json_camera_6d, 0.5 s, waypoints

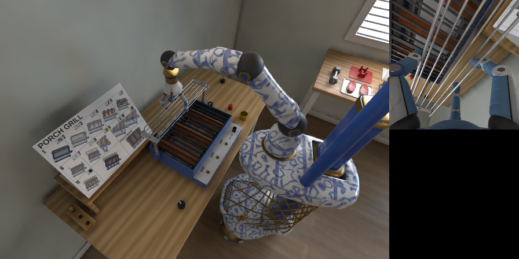R -98 -125 1059, 1 62 78, -85 -41 34, 89, tips 0 -69 145, 34 27 146, -37 28 146. Base. Camera 1020, 3 -63 -77
{"arm": {"position": [-0.098, -0.125, 1.059], "rotation": [-0.533, 0.668, -0.520, -0.846, -0.411, 0.340], "gripper": 0.089, "thumb": [0.000, -0.069, 0.145], "index": [0.034, 0.027, 0.146], "middle": [-0.037, 0.028, 0.146]}, "base": [0.000, 0.000, 0.000]}

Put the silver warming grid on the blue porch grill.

{"arm": {"position": [-0.084, -0.120, 1.058], "rotation": [-0.535, 0.667, -0.519, -0.845, -0.412, 0.341], "gripper": 0.076, "thumb": [0.000, -0.051, 0.147], "index": [0.028, 0.016, 0.144], "middle": [-0.032, 0.018, 0.145]}, "base": [0.000, 0.000, 0.000]}
